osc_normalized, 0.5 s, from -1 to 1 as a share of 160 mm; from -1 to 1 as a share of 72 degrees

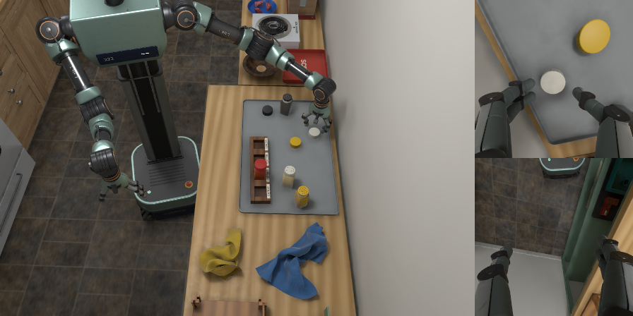R 612 -99 1046, 0 0 -100, 0 100 0, 126, tips 0 -75 146, 12 74 147, -12 74 147. L 373 725 923, 0 0 -100, -57 -82 0, 58, tips 0 38 145, 12 -37 147, -12 -36 146. Base. Camera 1363 173 2309, -54 11 -83, 21 98 -1

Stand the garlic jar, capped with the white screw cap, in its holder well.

[0.000, 0.000, 0.000, 0.000, 0.000, 0.000, -1.00, 0.000, 0.000, 0.000, 0.000, 0.000, 0.000, 0.000, 0.000, 0.000, 0.004, -0.005, -0.111, 0.000, 0.000, 0.000, 0.07, 0.000, 0.000, 0.000, 0.000, 0.000, 0.000, 0.000, 0.000, 0.000, 0.000, 0.000, 0.000]
